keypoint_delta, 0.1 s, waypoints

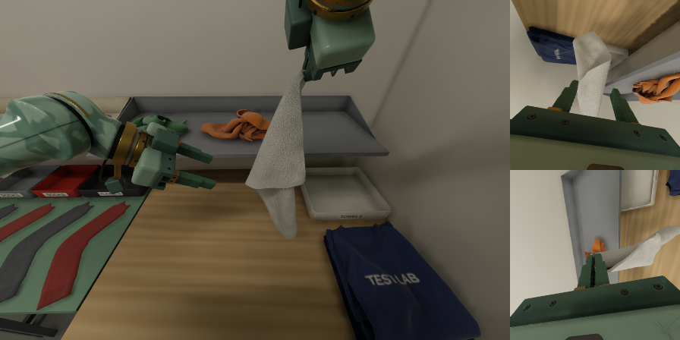R 90 52 312, 12 66 74, 17 73 -67, 4. L -100 230 272, 72 62 30, -24 -18 95, 60. Base. Head 0 40. Camera 639, 0 64 77, 100 0 0

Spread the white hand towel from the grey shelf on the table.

R501500500501503498500497504 L493500501502500497501498496 B500500500 E499500
